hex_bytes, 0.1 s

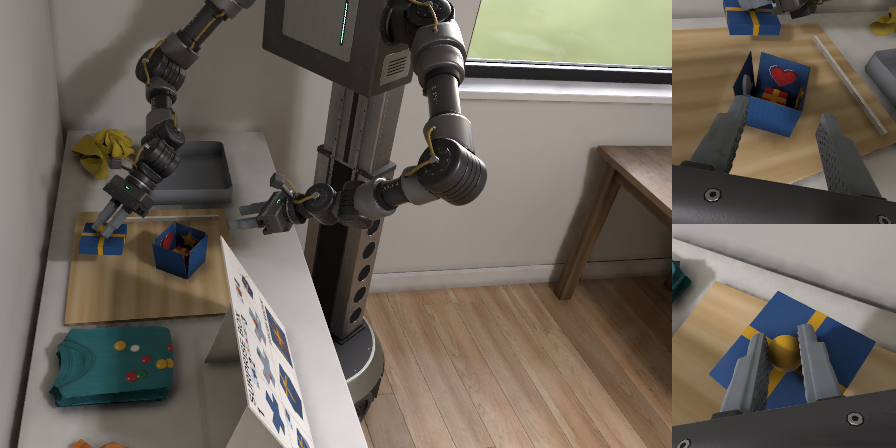R -410 926 1236, -49 60 -63, -79 0 61, 23. L -101 848 1230, -87 44 23, 26 0 97, 52. Base. Camera 1040, 8 56 82, 99 -14 0

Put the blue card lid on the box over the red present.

8237A27858A3804781DA6800800800800800800868800800800
